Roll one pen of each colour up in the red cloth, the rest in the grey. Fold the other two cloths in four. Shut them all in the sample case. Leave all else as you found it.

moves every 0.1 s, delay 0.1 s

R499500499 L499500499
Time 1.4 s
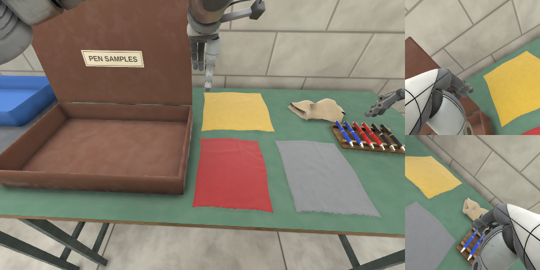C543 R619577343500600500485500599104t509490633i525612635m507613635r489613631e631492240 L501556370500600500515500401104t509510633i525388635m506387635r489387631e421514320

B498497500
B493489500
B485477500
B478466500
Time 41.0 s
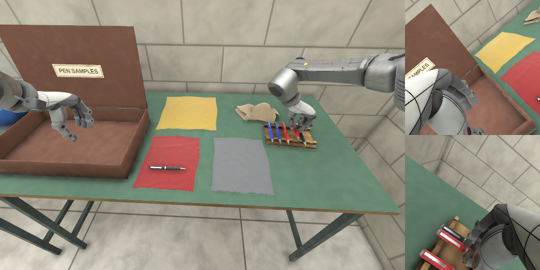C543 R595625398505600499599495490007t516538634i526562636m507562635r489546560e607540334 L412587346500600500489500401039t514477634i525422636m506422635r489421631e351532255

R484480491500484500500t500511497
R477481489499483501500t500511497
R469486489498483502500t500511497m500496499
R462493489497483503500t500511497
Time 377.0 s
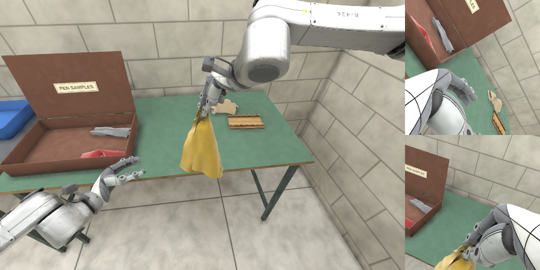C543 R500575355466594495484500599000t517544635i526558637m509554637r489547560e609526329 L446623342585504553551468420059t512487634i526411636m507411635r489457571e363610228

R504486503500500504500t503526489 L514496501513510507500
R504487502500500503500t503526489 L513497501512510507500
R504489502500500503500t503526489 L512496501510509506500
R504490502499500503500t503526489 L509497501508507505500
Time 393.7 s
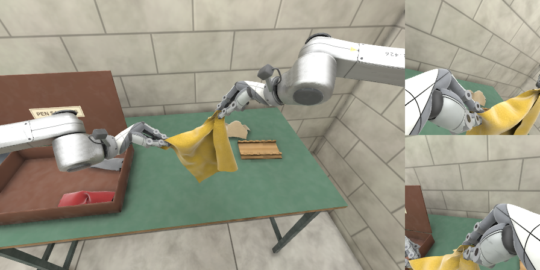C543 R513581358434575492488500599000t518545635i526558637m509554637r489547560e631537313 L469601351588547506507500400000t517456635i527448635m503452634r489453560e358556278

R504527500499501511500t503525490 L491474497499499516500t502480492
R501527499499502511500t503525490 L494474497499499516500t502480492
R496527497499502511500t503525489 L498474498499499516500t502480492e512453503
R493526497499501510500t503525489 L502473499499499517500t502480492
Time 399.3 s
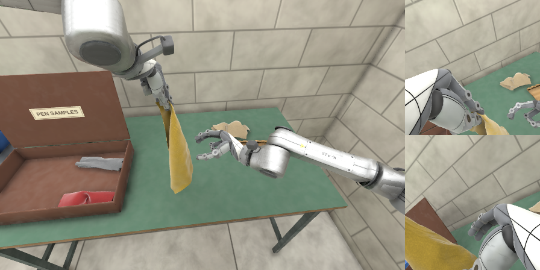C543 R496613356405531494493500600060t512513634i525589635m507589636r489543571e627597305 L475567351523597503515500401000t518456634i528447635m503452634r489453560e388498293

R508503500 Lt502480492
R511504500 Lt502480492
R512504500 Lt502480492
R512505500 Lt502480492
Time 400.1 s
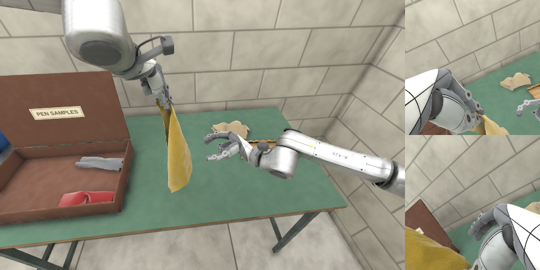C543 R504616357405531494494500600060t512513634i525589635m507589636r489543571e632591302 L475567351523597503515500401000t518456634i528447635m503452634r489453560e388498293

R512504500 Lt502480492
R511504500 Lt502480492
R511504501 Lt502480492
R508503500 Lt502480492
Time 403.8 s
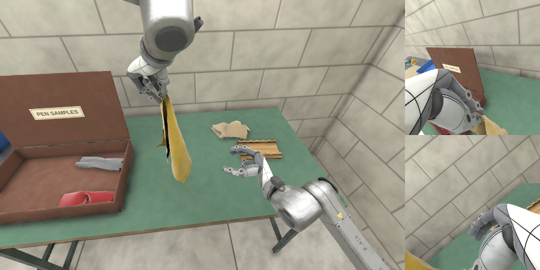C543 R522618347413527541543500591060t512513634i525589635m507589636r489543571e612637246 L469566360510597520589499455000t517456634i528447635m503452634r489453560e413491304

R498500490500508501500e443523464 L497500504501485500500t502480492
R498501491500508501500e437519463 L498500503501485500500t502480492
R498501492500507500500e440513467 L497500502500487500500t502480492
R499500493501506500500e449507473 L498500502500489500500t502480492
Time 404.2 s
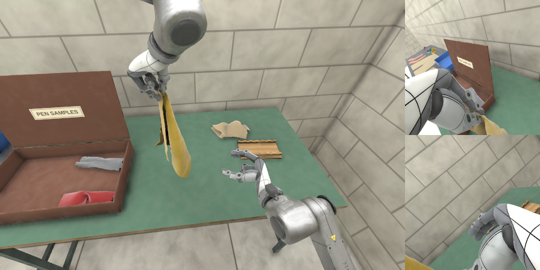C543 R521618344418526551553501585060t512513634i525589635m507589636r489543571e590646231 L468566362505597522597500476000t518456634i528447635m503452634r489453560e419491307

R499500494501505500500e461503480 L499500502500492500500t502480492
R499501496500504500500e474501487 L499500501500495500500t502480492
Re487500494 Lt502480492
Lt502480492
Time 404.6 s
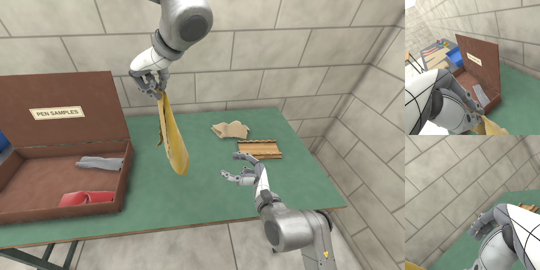C543 R521618342422526557559500581060t512513634i525589635m507589636r489543571e573648221 L467566363503597522599500488000t518455634i528447635m503452634r489453560e422492308

Lt502481492
Lt502481492
Lt502480492
Lt502480492
Lt502480492
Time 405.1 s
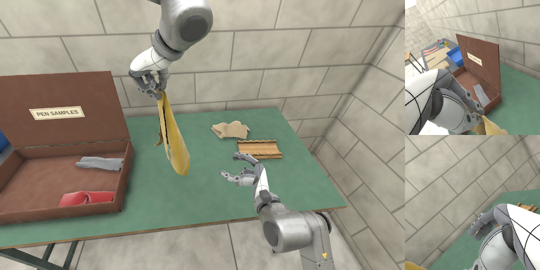C543 R521618342422526557559500581060t512513634i525589635m507589636r489543571e572648221 L467566363503597522599500489000t518455634i528447635m503453634r489453560e422492308

Rt500501500i500499500m500498500 L500500499500499500500t502481492
R499501501500497500500t501505500i500495500m500495500 L501500499500497500500t502481492
R498502505500495501500m500495500 L503501499500494500500t502480492
R497504509500492501500t501505500i500495500m500494500 L505501499500491500500t502480492
R496504511501490501500t501504500i500496500e528500525 L505501499500489500500t502481492
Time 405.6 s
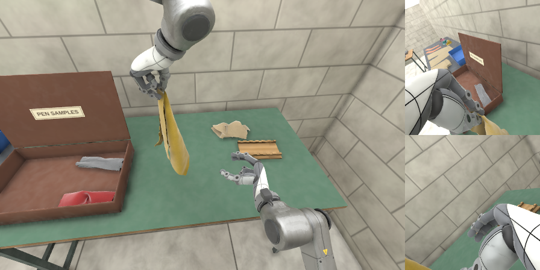C543 R521619343420526554556500583052t513516634i525585635m507585636r489543571e576648224 L468566364502597522600500493000t518455634i528447635m503453634r489453560e423493309

R495504512501488500500t500504500m500497499r500500499e525500526 L505501499500488500500t502481492e516499502
R495504512500488500500t500499500i500499500m500499500r500500501e526498528 L504500499500488500500t502481492e520495500
R495504512500489500500t500501500r500500501 L505499499500488500500t502481492e519496500
R495505513501489501500r500500501 L505500500500488500500t502481492e518498501
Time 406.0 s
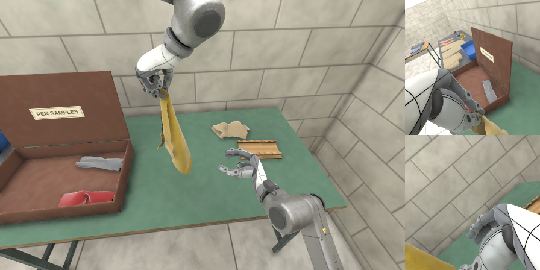C543 R518620348412525541542500591045t514520634i525581635m507581635r489543571e587648235 L470566364498598522600500510000t518455634i528447635m503453634r489453560e430492310

R494505513501488501500t500501500 L505501500500488500500t502481492e519497500
R494504512500488500500r500500499 L505501500501488500500t502481492e517499501
R495504511500489500500 L505500499501488500500t502481492e514503503
R494504510500489500500 L504500499500488500500t502481492e514503503
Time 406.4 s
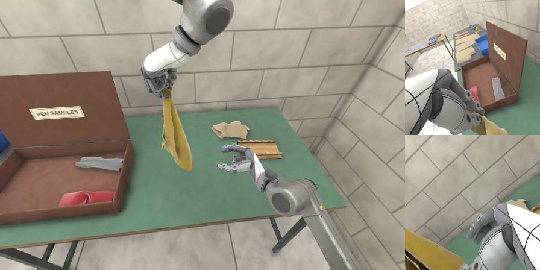C543 R515622353406525525526500596045t514520634i525581635m507581636r489543572e601643249 L472566364494597522596500528000t518455634i528447635m503453634r489453560e437491310

R493503509500488500500 L503500499500488500500t502481492e517501501
R493503508500488500500 L505500500500488500500t502481492
R493503507500489500500 L505500500500487500500t502481492
R492502506500489500500 L504501499500488500500t502481492
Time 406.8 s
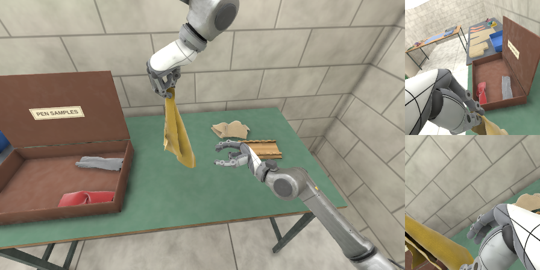C543 R512623357403524509509500600045t514520634i525581635m507581636r489543571e614634265 L474565364490597520590500544000t518455634i528447635m504453634r489453560e443492311

R493502506500490500500 L503501499500489500500t502481492
R494502505500491500500e505488520 L503501499500491500500t502481492
R495502503500493500500e499496512 L502501499500493499500t502481492
R496501502501495501500e495502506 L501500499500495499500t502481492
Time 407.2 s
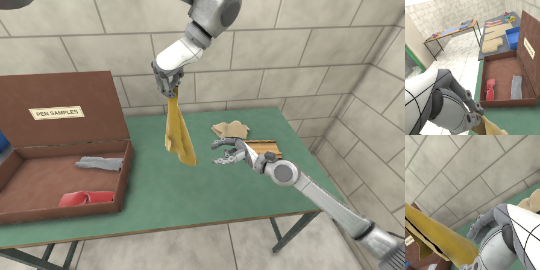C543 R510624359403525495495501600045t514520634i525581635m507581636r489543571e620626276 L475566364486597518581500558000t518455634i528447635m504453634r489453560e447495313

Re495504502 L500500498500497500500t502481492
R499500499500499500500 Lt502481492
Lt502481492
R499500499 L499501499t502481492
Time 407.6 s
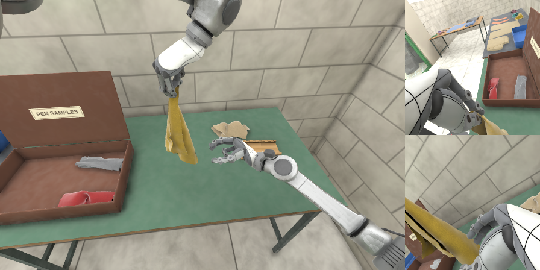C543 R509624359403524490490500599045t514520634i525581635m507581636r489543571e619626278 L476565364486598517578500562000t518455634i528447635m504453633r489453560e447496314

Lt502481492
Lt502481492
Lt502481492
L498500498t502481492
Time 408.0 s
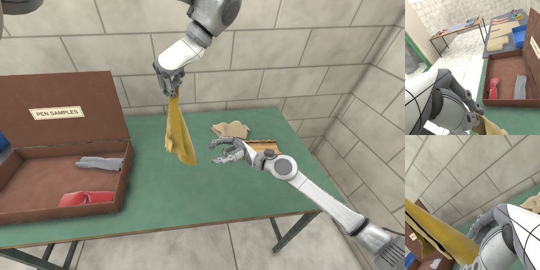C543 R509624359403524490490500599045t514520634i525581635m507581636r489543571e619626278 L476566365486597517578500562000t518455634i528447635m504453633r489453560e447496314

Lt502481492
Lt502481492
Lt502481492
Lt502481492
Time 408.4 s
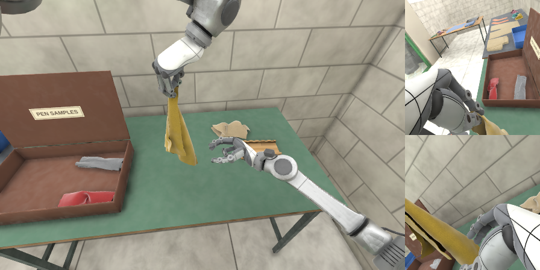C543 R509624360403524490490500599045t514520634i525581635m507581636r489543571e619626278 L476566365486597517578500562000t518455634i528447635m504453633r489453560e447496314

Lt502481492
Lt502481492
Lt502481492
Lt502481492
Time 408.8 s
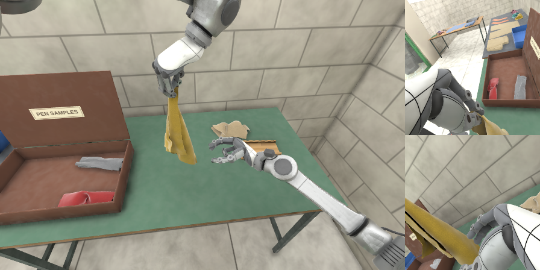C543 R509624360403524490490500599045t514520634i525581635m507581636r489543571e618626278 L476566365486597517578500562000t518455634i528447635m504453633r489453560e447496314

Lt502481492
Lt502481492
Lt502481492
Lt502481492
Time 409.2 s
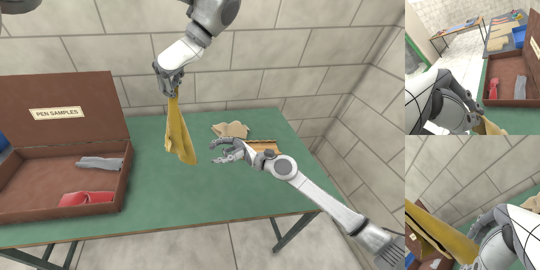C543 R509624359403524490490500599045t514520634i525581635m507581636r489543571e618626278 L476566365486597517578500562000t518455634i528447635m504453633r489453560e447496314

Lt502481492
Lt502481492
Lt502481492
Lt502481492
R494501498500502500500 Lt502481492
R488501497500504500500 Lt502481492
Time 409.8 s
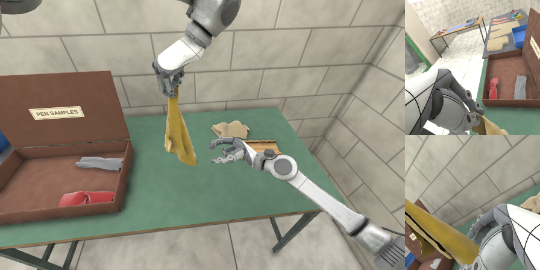C543 R509624360403524490490500599045t514520634i525581635m507581636r489543571e618626278 L476566365486597517578500562000t518455634i528447635m504453633r489453560e447496314

R483500495500506501500 Lt502481492
R480500494500506501500 Lt502481492
R479500494500507501500 Lt502481492
R478501495500507501500 Lt502481492
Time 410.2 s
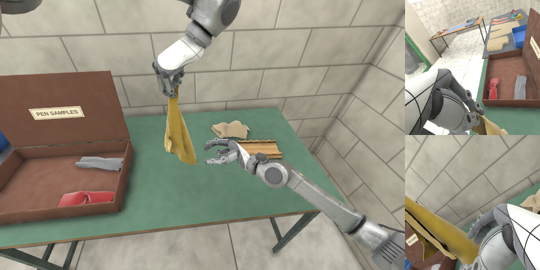C543 R502624358403523497497500600045t514520634i525581635m507581636r489543571e617626279 L476566365486597517578500562000t518455634i528447635m504453633r489453560e447496314

R478501496500508501500 Lt502481492
R479501496500507501500 Lt502481492
R479500496 Lt502481492
R479500497 Lt502481492
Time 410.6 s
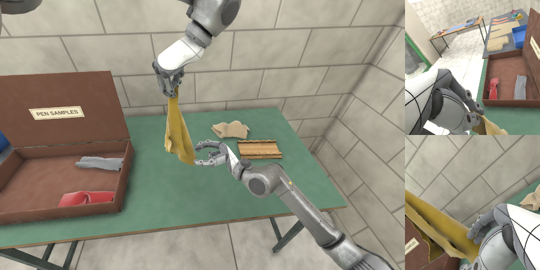C543 R493624357402521507508501600045t514520634i525581635m507581636r489543571e600640271 L476566365486597517578500562000t518455634i528447635m504453633r489453560e447496314

R479501497 L500501499t502481492
R479501497 Lt502481492
R481500497 Lt502481492
R484500497 Lt502481492
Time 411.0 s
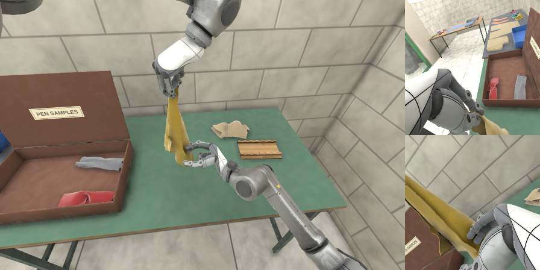C543 R485624356402521508509501600045t514520634i525581635m507581636r489543571e590644270 L476566365486597517578500562000t518455634i528447635m504453633r489453560e447496314

R488500498 Lt502481492
R492500498 Lt502481492
R495500498 Lt502481492
R498501499500501500500 Lt502481492
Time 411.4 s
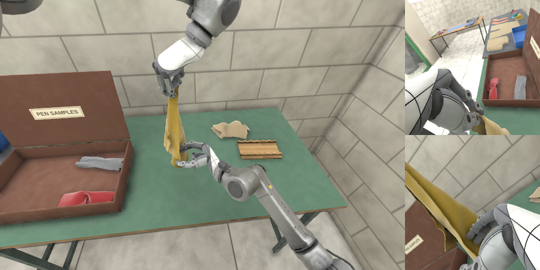C543 R479624355403521508509500600045t514520634i525581635m507581636r489543571e585646270 L476566365486597517578500562000t518455634i528447635m504453633r489453560e447496314

Lt502481492
R500500499 Lt502481492
Lt502481492
Lt502481492
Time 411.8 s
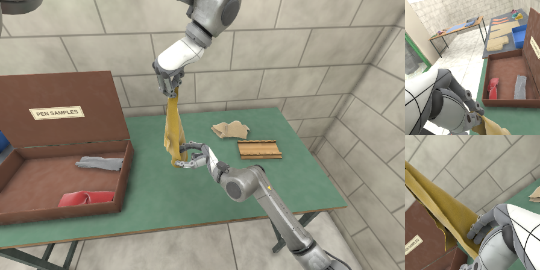C543 R479624355403521509509501600045t514520634i525581635m507581636r489543571e584646269 L476566365486597517578500562000t518455634i528447635m504453633r489453560e447496314

Lt502481492
Lt502481492
Lt502481492
Lt502481492
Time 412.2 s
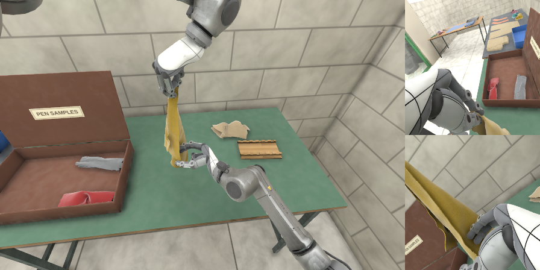C543 R479624355403521509509501600045t514520634i525581635m507581636r489543571e584646269 L476566365486597517578500562000t518455634i528447635m504453633r489453560e447496314

Lt502481492
Lt502481492
Lt502481492
Lt502481492
Lt502481492
R499500498 Lt502481492
R496500497 Lt502481492
R492500495 Lt502481492
R490500495 Lt502481492
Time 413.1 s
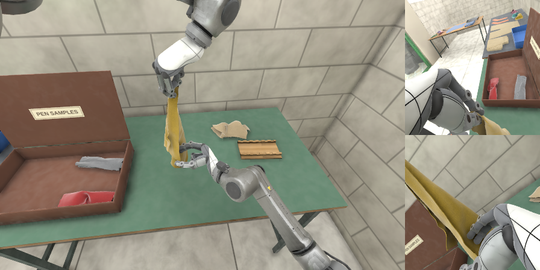C543 R478624355403521509509500600045t514520634i525581635m507581636r489543571e583647269 L476566365486597517578500562000t518455634i528447635m504453633r489453560e447496314

R491500495 Lt502481492
R491500495 Lt502481492
R491500494 Lt502481492
R491500494 Lt502481492
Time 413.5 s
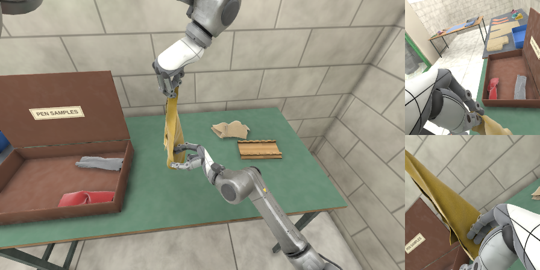C543 R475624353403521509509501600045t514520634i525581635m507581636r489543571e579648268 L476566365486597517578500562000t518455634i528447635m504453633r489453560e447496314

R492500495 Lt502481492
R495500497 Lt502481492
Lt502481492
R500501499 Lt502481492
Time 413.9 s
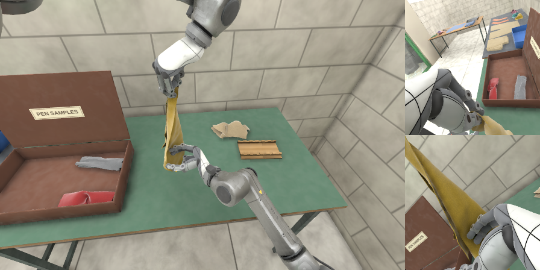C543 R472623351403521509509500600045t514520634i525581635m507581636r489543571e576649266 L476566365486597517578500562000t518455634i528447635m504453633r489453560e447496314

Lt502481492
Lt502481492
Lt502481492
Lt502481492
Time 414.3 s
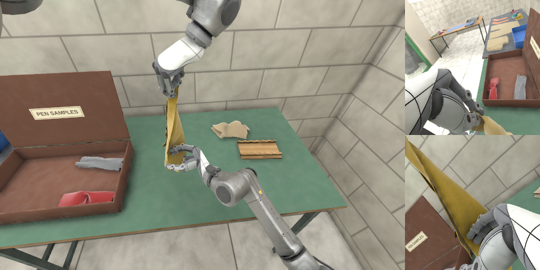C543 R472624351403521509509500600045t514520634i525581635m507581636r489543571e576649266 L476566365486597517578500562000t518455634i528447635m504453633r489453560e447496314

Lt502481492
Lt502481492
Lt502481492
Lt502481492
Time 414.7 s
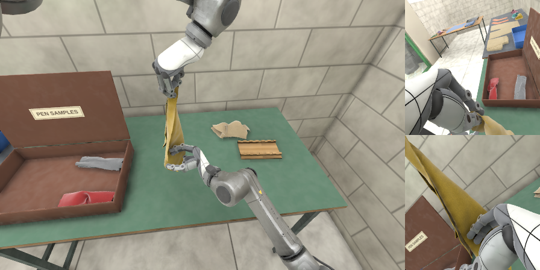C543 R472624351403521509509501600045t514520634i525581635m507581636r489543571e576649266 L476566365486597517578500562000t518455634i528447635m504453633r489453560e447496314

Lt502481492
Lt502481492
Lt502481492
Lt502481492
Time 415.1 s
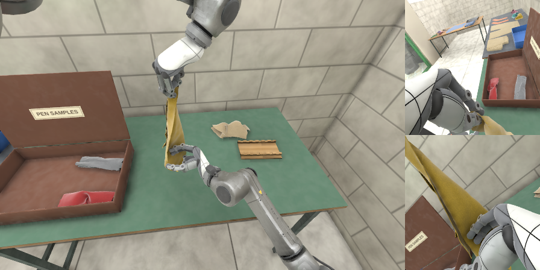C543 R472624351403521509509500600045t514520634i525581635m507581636r489543571e576649266 L476566365486597517578500562000t518455634i528447635m504453633r489453560e447496314

Lt502481492
Lt502481492
L500500499501498500500t502481492
R502501500 L500501498502496499500t502481492
R504501501500499500500 L499501497502493498500t502481492
R505501502 L499501497503491497500t502481492
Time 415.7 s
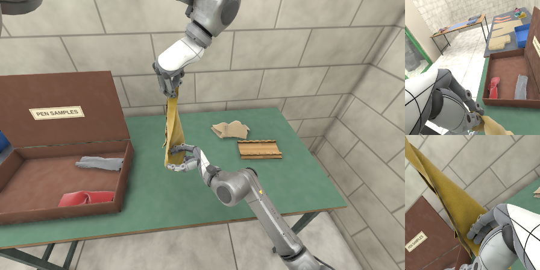C543 R472624352403521509509501600045t514520634i525581635m507581636r489543571e577649266 L476566364486597518576499565000t518455634i528447635m504453633r489453560e447496314

R506501503 L500501497503490497500t502481492e497499499
R506501503 L500501496503490497500t502481492
R506501502501499500500 L500501496503490497500t502481492
R506501502 L500502497503491497500t502481492
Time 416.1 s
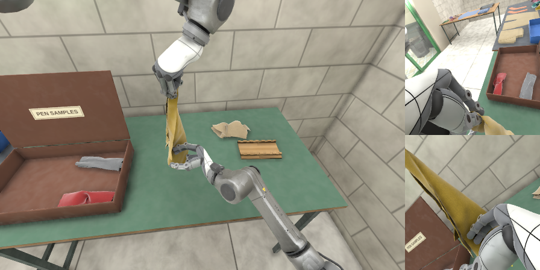C543 R475624353403521508508501600045t514520634i525581635m507581636r489543571e580648268 L476566364487597521565493575000t518455634i528447635m504453633r489453560e445496314

R505502502500499500500 L500502497503491497500t502481492
R506502502e506497503 L500501496504490497500t502481492
R506501502500499500500e506497503 L499501496504490497500t502481492
R506501502e507496504 L499501496503490497500t502481492
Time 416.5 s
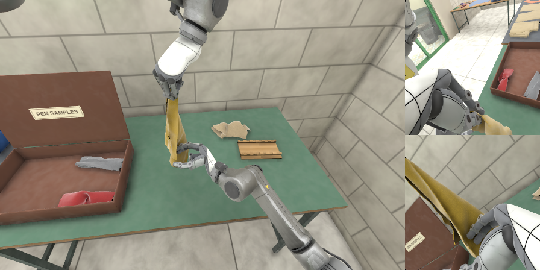C543 R477624355402521507507500600045t514520634i525581635m507581636r489543571e584646270 L476567363488596524554486583000t518455634i528447635m504453633r489453560e442496314

R505502502 L500501497503491498500t502481492
R504502502 L500501497503492498500t502481492
R504501501500499500500 L500501497502493498500t502481492
R503500500 L499501498501495498500t502481492
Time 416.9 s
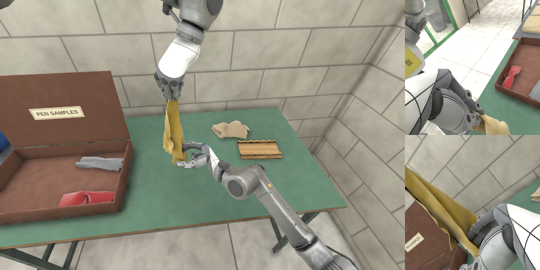C543 R479625356402521506506500600045t514520634i525581635m507581636r489543571e587645272 L476567362487595527542481589000t518455634i528447635m504453633r489453560e439495313

L500501499501497499500t502481492
R500501500 Lt502481492
L500500498t502481492
Lt502481492
Lt502481492
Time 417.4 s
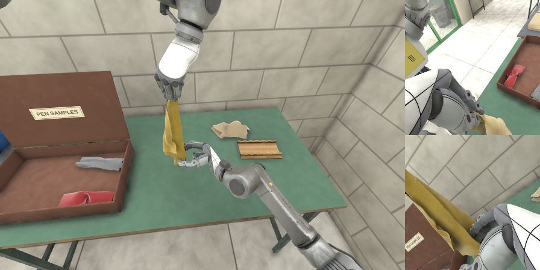C543 R480625356402521505505500600045t514520634i525581635m507581636r489543571e588644273 L476567362487595527538479590000t518455634i528447635m504453633r489453560e438495313

Lt502481492
Lt502481492
Lt502481492
Lt502481492
Lt502481492
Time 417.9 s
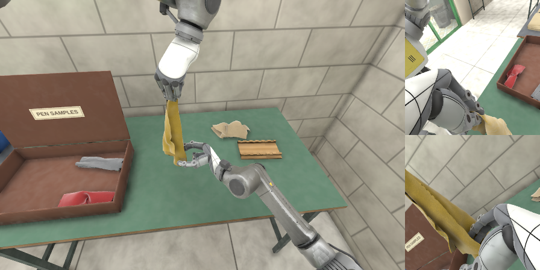C543 R480625356402521505506500600045t514520634i525581635m507581636r489543571e588644273 L476567362487595527539479590000t518455634i528447635m504453633r489453560e438495313

Lt502481492
Lt502481492
Rt500501500i500498500m500498500 Lt502481492
Rt501505500i500495500m500494500 L500500498t502481492
R500500500 Lt502481492
R499500501i500495500m500494500 Lt502481492
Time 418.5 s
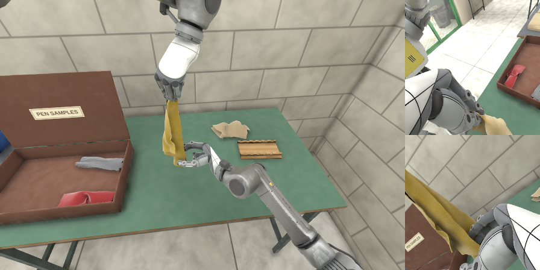C543 R480625356402521505506500600038t514523634i525578635m507577636r489543571e588644273 L476567362487595527539479590000t518455634i528447635m504453633r489453560e438495313

R499501501t501504500i500495500m500494500 Lt502481492
R499501501i500495500m500494500 Lt502481492
Rt501504500i500495500m500494500 Lt502481492
R499500501t501504500i500495500m500494500 Lt502481492
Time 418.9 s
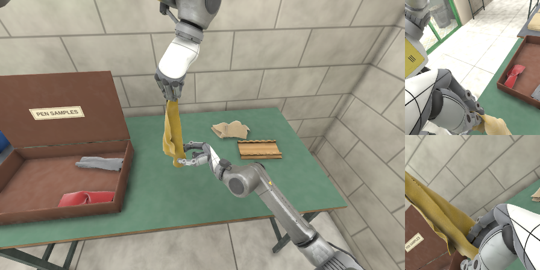C543 R480625357402521505505500600027t515527634i525572635m507570636r489543571e588644274 L476567362487595527539479590000t518455634i528447635m504453633r489453560e438495313

Ri500495500m500494500 Lt502481492
R499500501t501504500i500495500m500494499 Lt502481492
R500501501t501504500i500495500m500494499 Lt502481492
R500501501t501504500i500495500m500494500 Lt502481492
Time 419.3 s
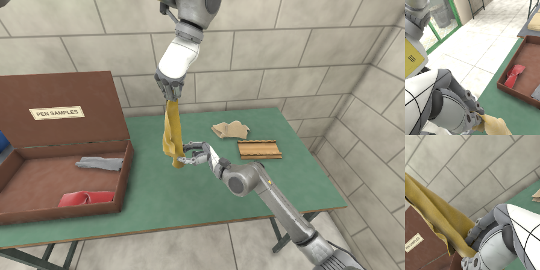C543 R480625358402521505505500600016t515532634i525566636m507562635r489543571e588644274 L476567362487595527539479590000t518455634i528447635m504453633r489453560e438495313

Rt501504500i500494500 Lt502481492
R499500500t501504500i500494500m500495500 Lt502481492
R499500501t501504501i500494500m500494500 Lt502481492
R499500501t501504501i500494500 Lt502481492
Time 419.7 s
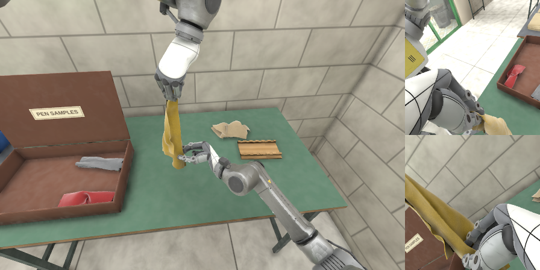C543 R480625359402521505505500600004t516537634i526559636m507556635r489543571e588644275 L476567362487595527539479590000t518455634i528447635m504453633r489453560e438495313

R499501501t501505500i500494499m500496500 Lt502481492
Rt501507500i500494499 Lt502481492
Rt501508499 Lt502481492
Rt501508498i499496499m499495498 Lt502481492
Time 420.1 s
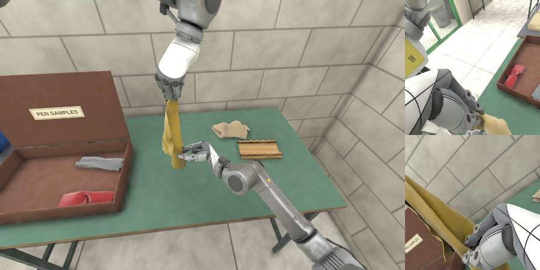C543 R479625359402521505505500600000t516539636i527554636m508554637r489543571e588643276 L476567362487595527539479590000t518455634i528447635m504453633r489453560e438495313

Rt502517494i497492497m498491495r500500498 Lt502481492
R500500499t503524491i496489496m498488493r500500497 Lt502481492
Rt503526490i496488495m498488493r500500497 Lt502481492
Rt503525490r500500497 Lt502481492
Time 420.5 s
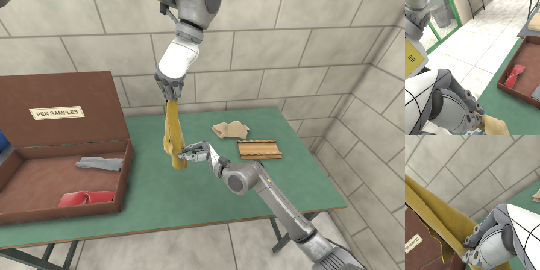C543 R479625359402521505506500600000t517540635i526553635m507553637r489543569e588643276 L476567362487595527539479590000t518455634i528447635m504453633r489453560e438495313

Rt503525491r500500497 Lt502481492
Rt503524491r500500497 L500500499t502481493
Rt503524491r500501497 Lt502481493
Rt503524491r500501497 Lt502481492
